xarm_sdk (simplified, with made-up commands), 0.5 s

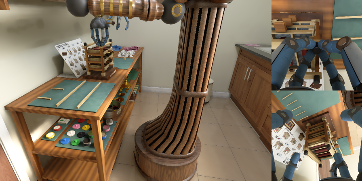R 517 -458 1178, 12 23 -97, -28 94 19, 140, tips 0 -80 179, 79 0 179, 0 79 179, -79 0 179. L 567 -64 1092, 0 0 -100, -64 77 0, 15, tips 0 17 178, 17 0 178, 0 -18 178, -17 0 178. Base. Camera 165 1143 1302, 10 -89 -44, -99 -11 0
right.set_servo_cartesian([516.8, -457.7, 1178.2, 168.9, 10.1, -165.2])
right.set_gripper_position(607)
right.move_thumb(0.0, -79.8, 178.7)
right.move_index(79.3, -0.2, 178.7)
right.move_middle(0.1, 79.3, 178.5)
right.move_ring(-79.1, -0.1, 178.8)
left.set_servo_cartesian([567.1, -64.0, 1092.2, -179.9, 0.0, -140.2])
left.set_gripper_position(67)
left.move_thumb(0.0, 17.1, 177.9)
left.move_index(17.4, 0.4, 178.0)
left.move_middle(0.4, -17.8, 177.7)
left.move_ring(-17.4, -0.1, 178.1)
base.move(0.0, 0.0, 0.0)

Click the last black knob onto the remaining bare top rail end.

right.set_servo_cartesian([516.5, -457.7, 1178.4, 168.9, 10.1, -165.2])
right.set_gripper_position(608)
right.move_thumb(0.0, -80.1, 178.7)
right.move_index(79.4, -0.2, 178.5)
right.move_middle(0.1, 79.6, 178.5)
right.move_ring(-79.5, -0.1, 178.8)
left.set_servo_cartesian([567.0, -64.1, 1080.0, -179.9, 0.1, -140.2])
left.set_gripper_position(0)
left.move_thumb(0.0, 0.6, 167.8)
left.move_index(-6.6, 0.4, 163.0)
left.move_middle(0.0, 6.2, 162.7)
left.move_ring(7.6, -1.0, 162.2)
base.move(-0.2, 0.0, 0.0)
